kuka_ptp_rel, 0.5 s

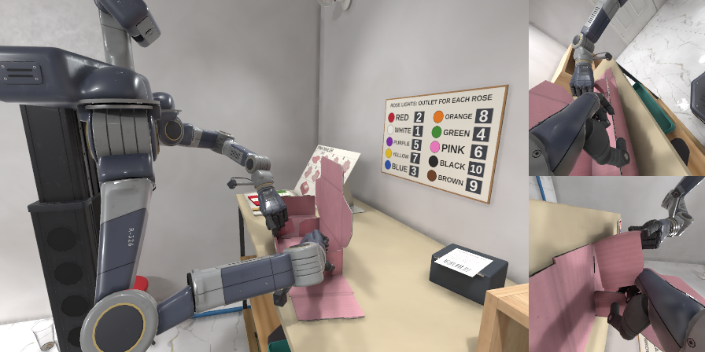R joints 78 31 -89 89 97 -50 -133, 514 -133 44, 78 29 -55, -21 96 20, 0, tips 19 35 107, 20 49 107, 6 46 63, -10 43 56, -22 42 51. L joints 44 76 -107 105 84 -39 -35, 404 32 59, 17 -3 -98, 0 100 -3, 30, tips 16 -16 107, 16 -78 107, 6 -44 75, -10 -40 66, -22 -39 59. Torso joints 566. Base. Camera 229 -733 414, 19 96 -21, 98 -20 -2

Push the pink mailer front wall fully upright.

R: PTP_REL {A1 -4.61, A2 3.94, A3 1.85, A4 -0.62, A5 -0.61, A6 -0.64, A7 10.25}
L: GRIP(28.6)
L: SET_index({index_x 0.2, index_y 0.5, index_z 0.9})
